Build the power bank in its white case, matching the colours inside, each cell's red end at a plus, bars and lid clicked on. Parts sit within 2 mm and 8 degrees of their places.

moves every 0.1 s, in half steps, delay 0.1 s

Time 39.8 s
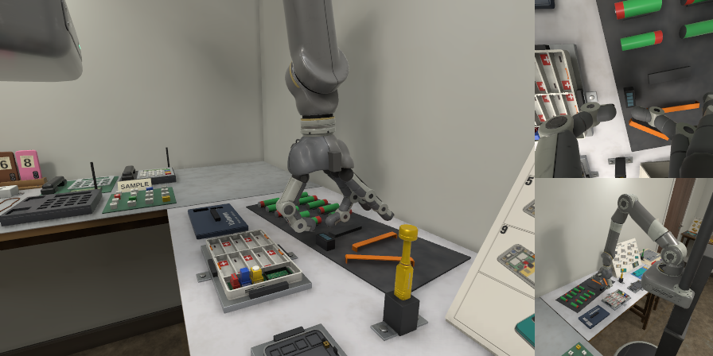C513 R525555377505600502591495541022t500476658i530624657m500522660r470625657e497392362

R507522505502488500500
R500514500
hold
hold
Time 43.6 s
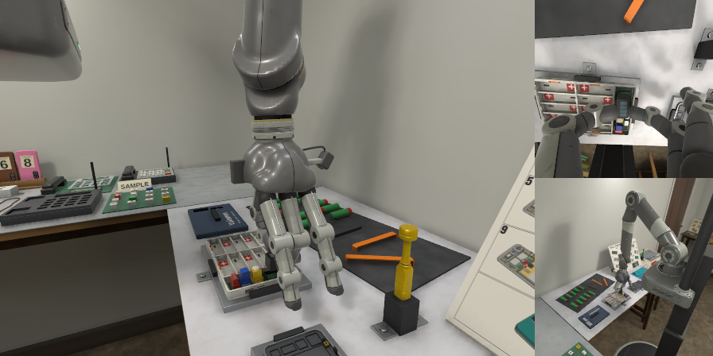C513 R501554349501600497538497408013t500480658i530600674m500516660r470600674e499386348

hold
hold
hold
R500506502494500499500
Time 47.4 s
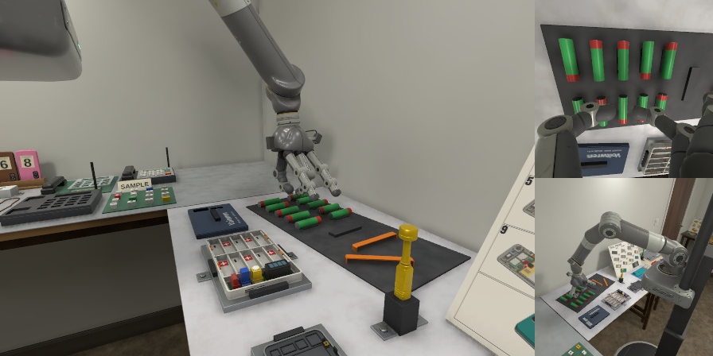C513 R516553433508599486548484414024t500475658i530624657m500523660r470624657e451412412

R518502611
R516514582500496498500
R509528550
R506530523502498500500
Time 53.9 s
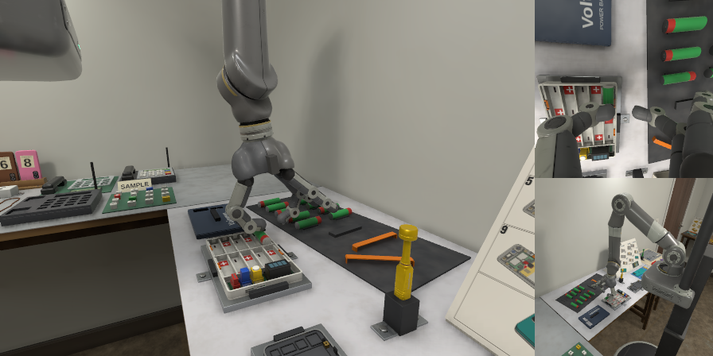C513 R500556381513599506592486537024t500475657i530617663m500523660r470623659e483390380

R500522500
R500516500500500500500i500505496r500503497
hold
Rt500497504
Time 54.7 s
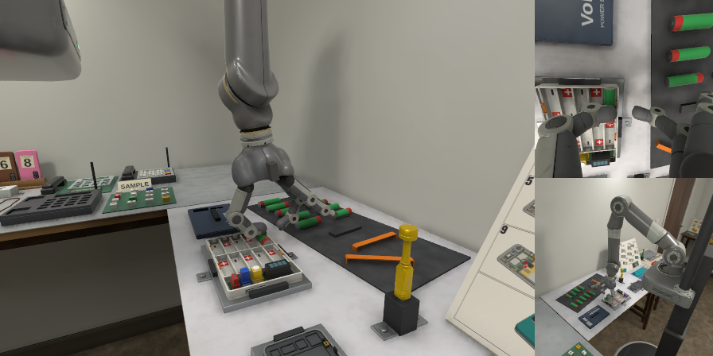C513 R499558381512599505592487537022t500477655i530623659m500523660r470622659e484391380

R504480511500512498500
R509472526500524498500
R524478559500546498500t500501498
R538492592500564498500t500502497
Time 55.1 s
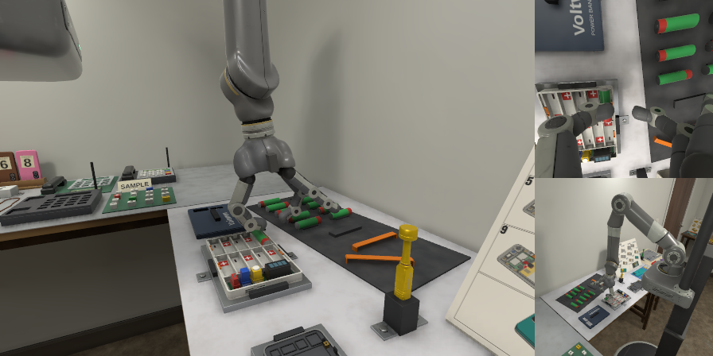C513 R502553386514599503596486524027t500472661i530625657m500523660r470622659e478387382

R546500618498572498500t500503497
R549500631498572498500e425546586
R549498633500572498500t500501499
R550500627501570496500
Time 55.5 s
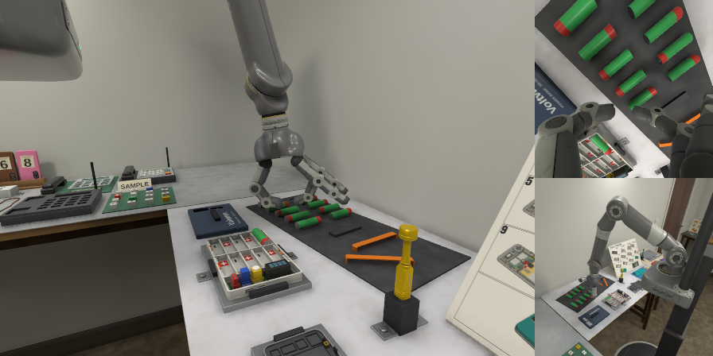C513 R512553412514599495594485469024t500475658i530625657m500523660r470622659e464397400

R547500618499566496500
R543500610498562498500
R535510588500556498500
R526524560500548498500
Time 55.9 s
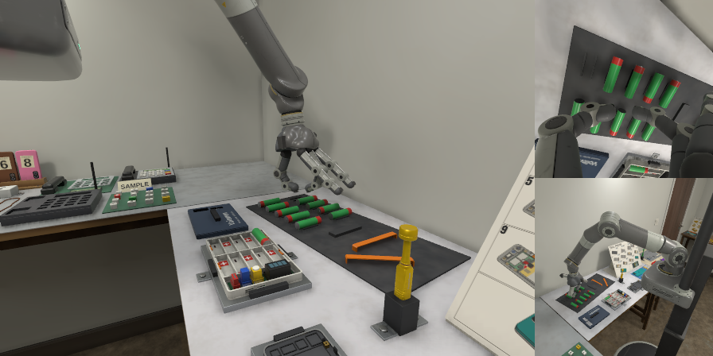C513 R522553437511599487566483427024t500475658i530625657m500523660r470622659e456416411

R514530533500530498500
R506526513502512498500
R502516500
hold
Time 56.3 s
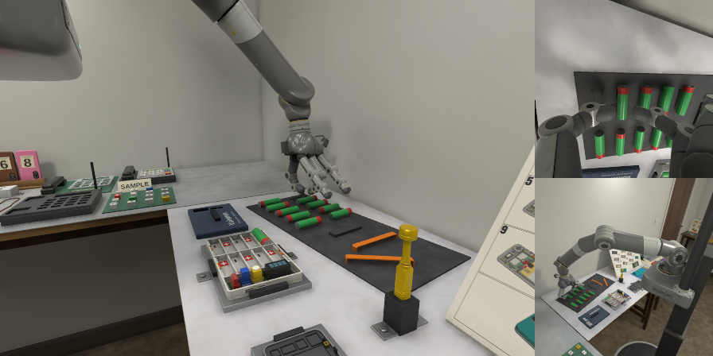C513 R525559444509598485550483415024t500475658i530625657m500523660r470622659e457426413

hold
R500500500
Rr500502498
R500504498t500504500m500495500
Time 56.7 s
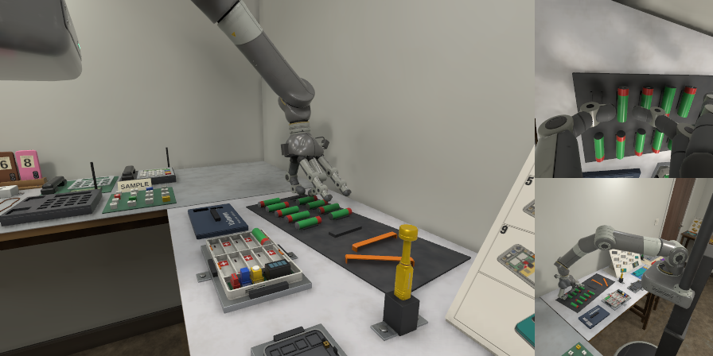C513 R525560443509599486551483416024t500475658i530625657m500523660r470622659e457426413

R500510498
R502514500t500504500r500503497
R502514500t500504500m500495500
R500510500m500495500
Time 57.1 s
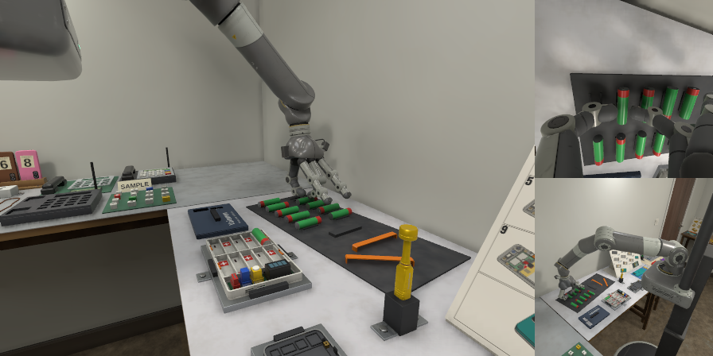C513 R525562443509599486551483416016t500479658i530625657m500518660r470621660e458428413

Rt500503500m500495500
Rt500504500m500495500
Rt500500499m500499499
Rt500501498i500496504m500497498r500501499
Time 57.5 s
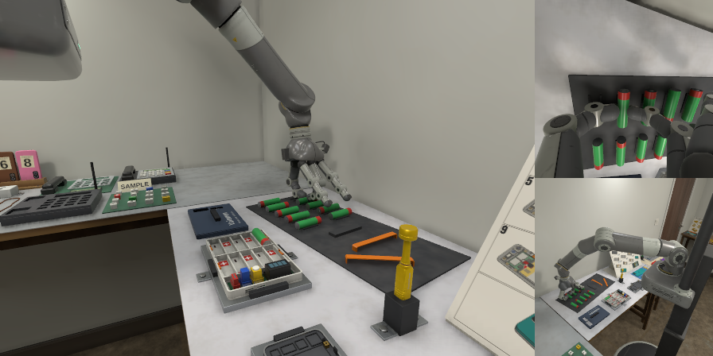C513 R525563443509599486551483416010t500481659i530625657m500515661r470620661e458428413

Ri500493506r500499501
R500496500t500502499i500493506m500496499r500498501
R500488500i500495504r500499501
R499472496500496500500i500496503r500499501
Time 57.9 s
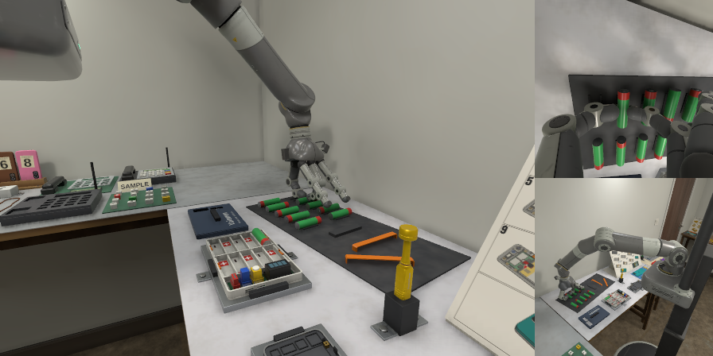C513 R525562443509599486551483416010t500481658i530619662m500514660r470618663e458427413

R496454491500492500500i500496503m500496498r500496503
R487454473500478498500t500503499i500496503r500498501
R471472446502458498500
R456488421504448499500i500498502r500498501
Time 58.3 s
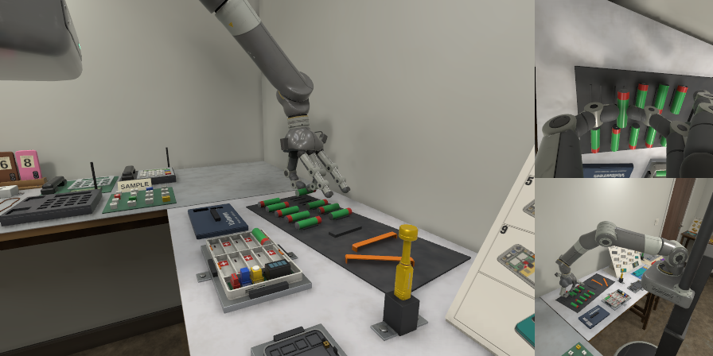C513 R523554439512599488562483423010t500481658i530614666m500514661r470615665e455413411

R449494403504446499500r500495503
R444498392502444498500i500500499
R440502385504442499500i500503498
R437502379504440501500
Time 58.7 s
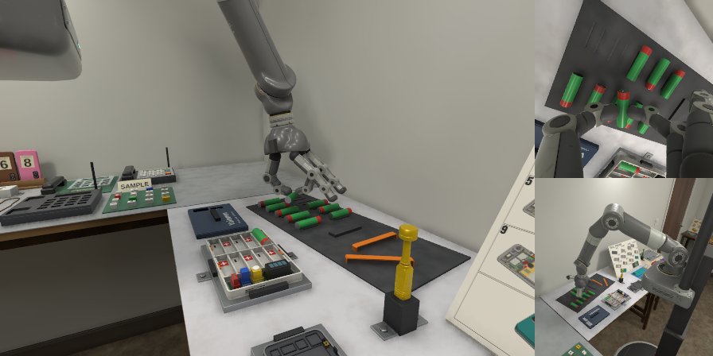C513 R511553417517599498588484456010t500481658i530612667m500514661r470611667e463394399

R437500377504438501500i500499501
R438500381506438503500i500500499
R440500385505438505500e584484410
R449502401505440505500e566498427
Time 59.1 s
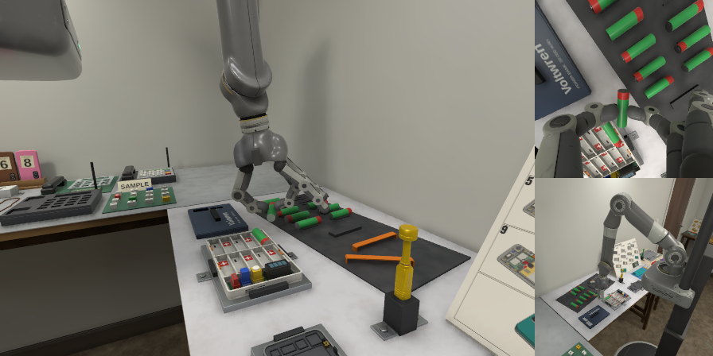C513 R497553391515598509599485502010t500481658i530612667m500514661r470611667e481386379

R460508430505450505500e553510445
R476512455504466503500e539516464
R490516478500484502500
R499516494
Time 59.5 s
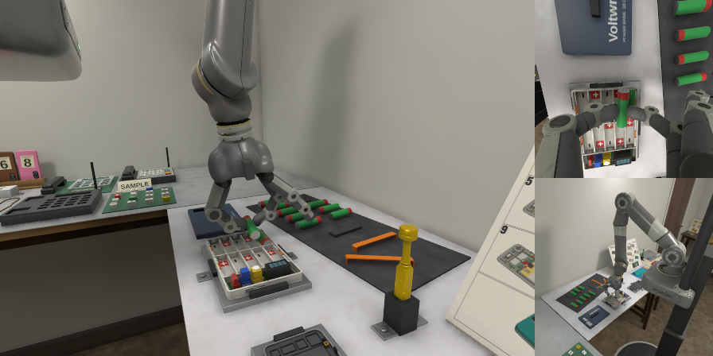C513 R489554378509598517593485534010t500481658i530611668m500514661r470611667e489388371

R502508498500500502500
hold
R500500498500500500500
R500500500
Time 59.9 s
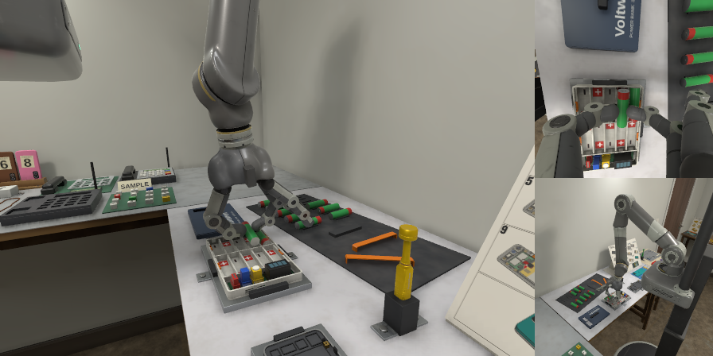C513 R489556377508598517593487536010t500481658i530611668m500514661r470611667e491390371

R500502502
R502506500498500498500
R502508498496500497500
R502508498491500496500
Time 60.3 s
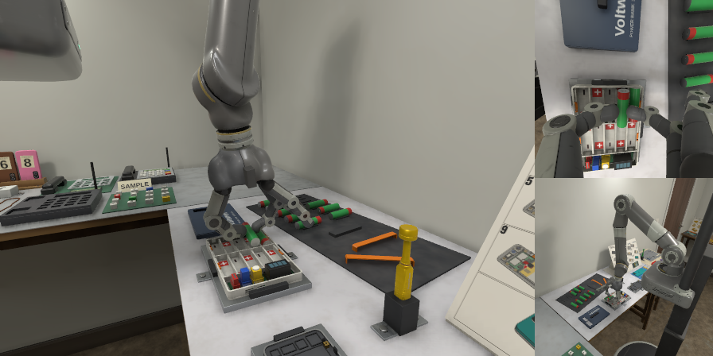C513 R489557377509598516592486536010t500481658i530611668m500514661r470611667e490391373

R500506500487500496500
R498506502485500493500
R499506504487500494500
R500502502492500497500
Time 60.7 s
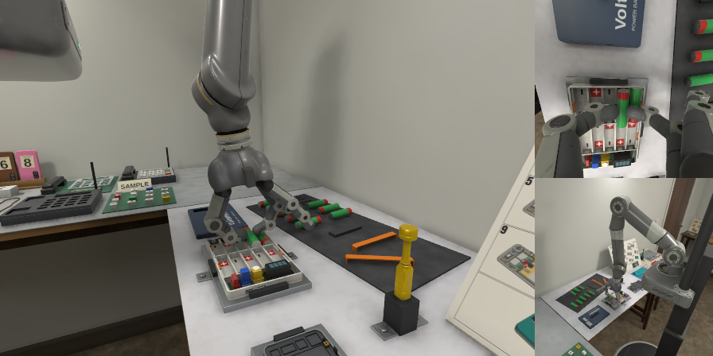C513 R489559377512599506592486537010t500481658i530611668m500514660r470611667e481392384

hold
hold
R502502498t500501499i500504498m500497498
Rt500501500i500501499m500499500
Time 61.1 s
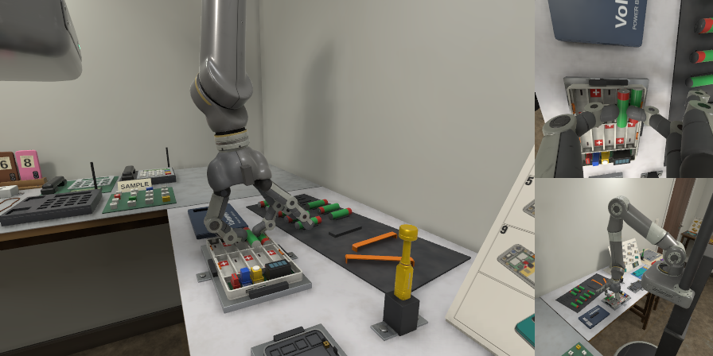C513 R489559377513599505592486537010t500481658i530611668m500514660r470611667e480392386

R502502500t500499500i500499500m500501500
R502500500t500497500i500496503m500503500
R502488500t500496500m500505500
R506476503t500493500i500500501m500508500r500502498
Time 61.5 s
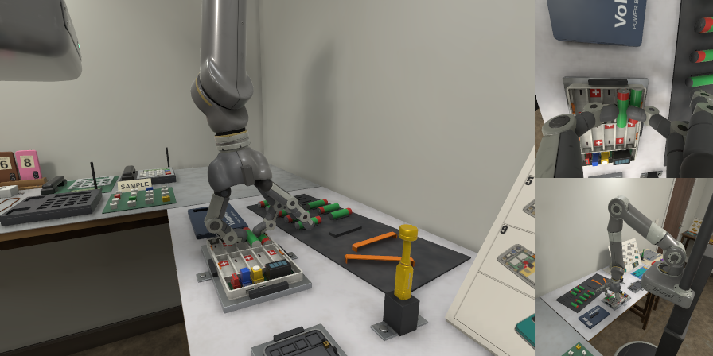C513 R490559377513599504592486537012t500480658i530611668m500515660r470611667e480392386

R517476507t500496500i500509493r500508495
R528484511502500500500i500508494r500510493
R524496511i500506496r500509493
R513506506t500501500i500505496r500506495
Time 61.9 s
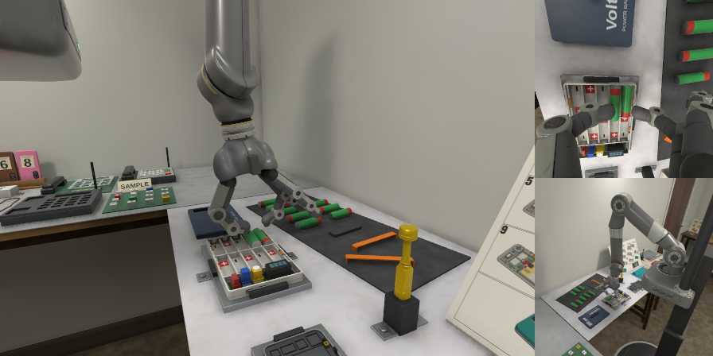C513 R494554379513599505592486537025t500475658i530615665m500522660r470619662e480388381

R504514503i500506495
R500518500i500508493r500503498
R500520500
R500522500t500499501
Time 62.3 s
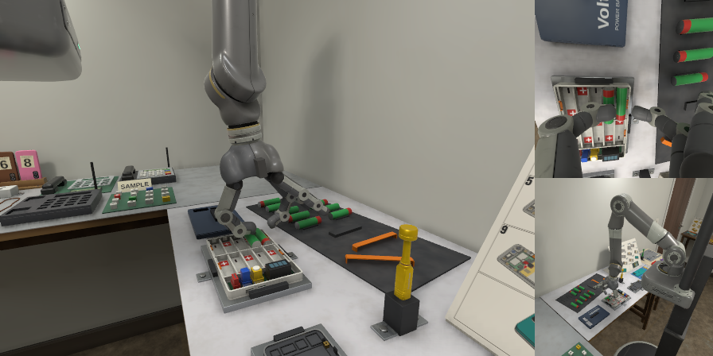C513 R495557379513599505592486537023t500477657i530622659m500523660r470625657e482391382

R500516500
Rt500496503r500501499
Rt500495505
Rt500494506
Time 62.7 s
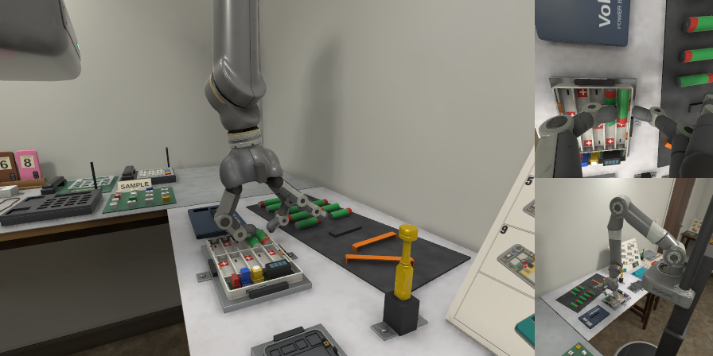C513 R494559379512599505592487537021t500479654i530625657m500523660r470624658e482391382

R504508503t500494506
R504502503t500493507
R502492502t500493507
R500480510502510498500t500493506
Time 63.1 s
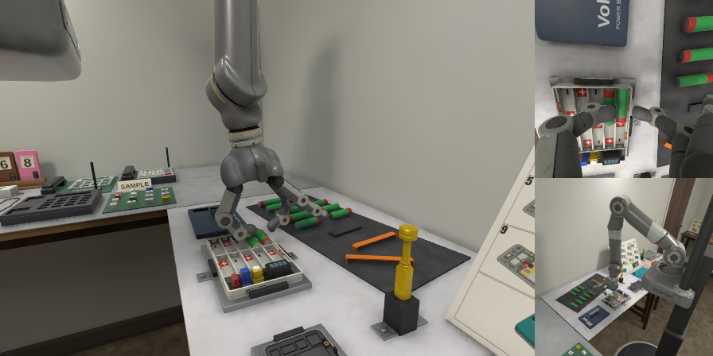C513 R495558379512599505592487537023t500476657i530625657m500523660r470623658e482390382

R500472522500522498500
R502478553500544498500t500501499
R505490586500564498500t500503497
R505500609498570498500t500504497
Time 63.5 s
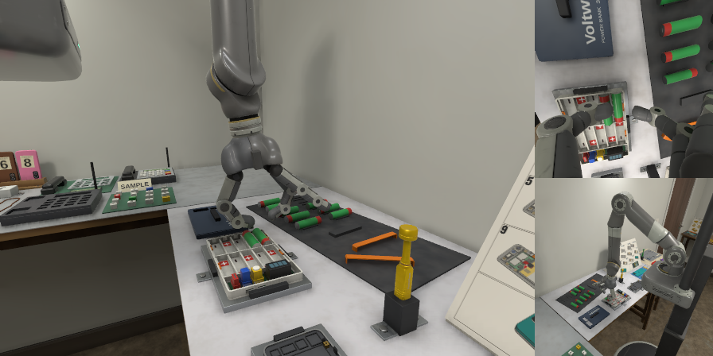C513 R495553388514599502598486512028t500472661i530625657m500523660r470623658e472387387

R504500623498570498500t500503498
R505500629498572498500e394540580
R506500633498572498500t500501499
R507500629499574496500
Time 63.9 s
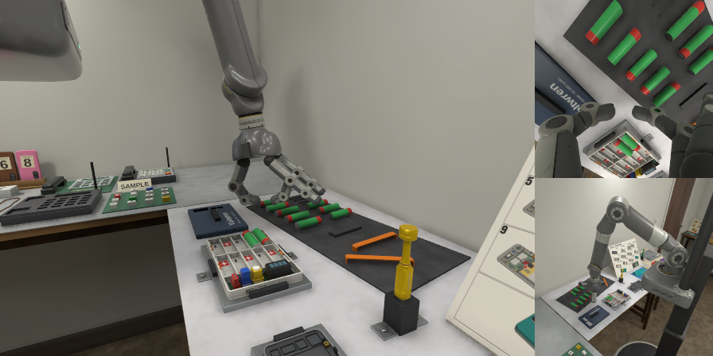C513 R497553415514599493589485458024t500475659i530625657m500523660r470623658e450396405

R503500618501574496500
R502512588500560498500
R502528553500544500500
R504532523500526500500
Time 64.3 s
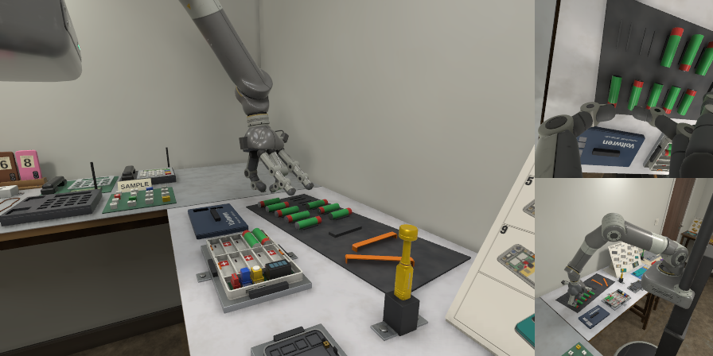C513 R497555438510598486557483420024t500475658i530625657m500523660r470623658e438412415

R503524507
R500514500
hold
R500500498
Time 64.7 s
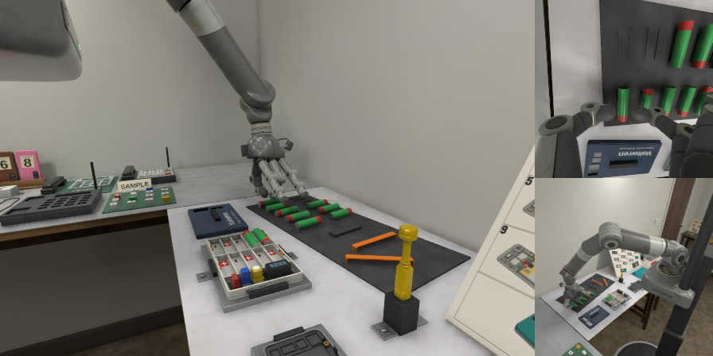C513 R498560440509598485551483416024t500475658i530625657m500523660r470623658e438416416

hold
Rt500502500m500497500
R500504498t500504500m500495500
R501510496m500495500
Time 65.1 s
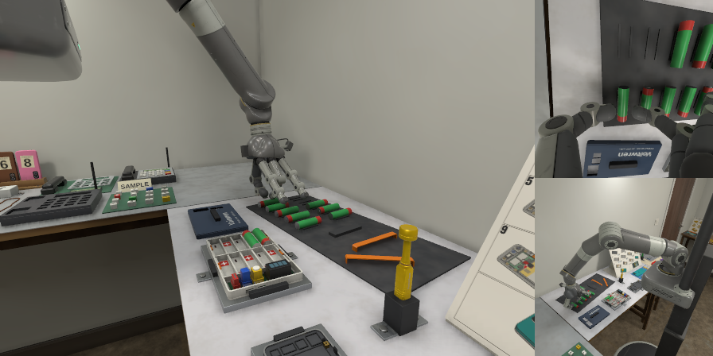C513 R498560440509599485551483416020t500477658i530625657m500521660r470623658e439416416

R502514498t500504500m500495500
R502516500t500504500m500495500
Rm500495500
R500502500t500504500m500495500
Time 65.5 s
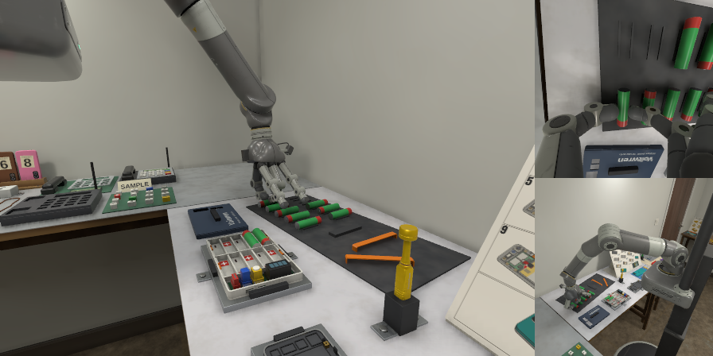C513 R498563440509598485551483416011t500481658i530625657m500515660r470623658e439418416

R500500500t500500499m500499499
Rt500501498i500496504m500497498r500499501
Ri500494505r500497503
Rt500502499i500493506m500496499r500495504
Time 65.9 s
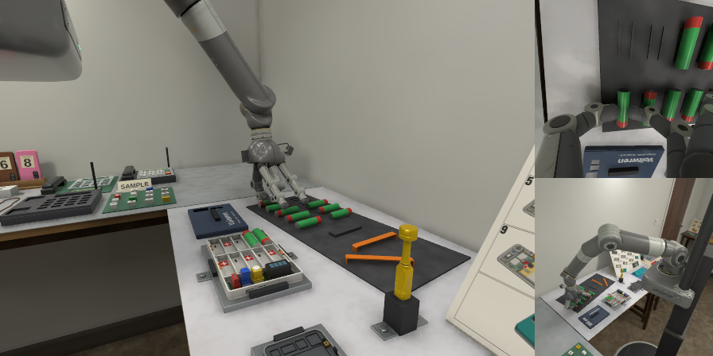C513 R498563440509598485551483416011t500481658i530622660m500515660r470622659e439418416

R500492500i500495504
R500482498i500495504m500496498r500497503
R499466494500494500500i500496503r500495503
R497452485500486500500r500496503
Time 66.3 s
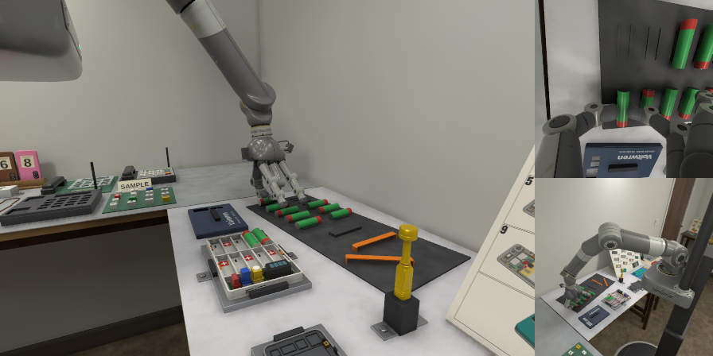C513 R498559439509599485553483417010t500480658i530615665m500514660r470617664e439414415

R490460455500466502500i500498502r500499500
R484478422497444506500
R479492391495432505500
R473498371495428505500i500502498
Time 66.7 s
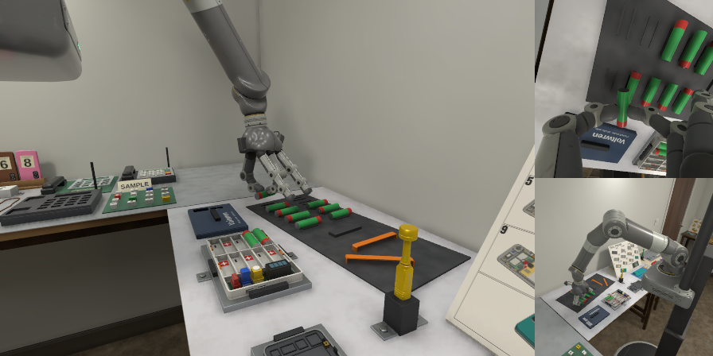C513 R495553423512599488581483443010t500480658i530614666m500514660r470611668e443399409

R468500362493428505500
R471500360493428505500
R472500363493428505500i500498502
R473500369491428502500i500495503
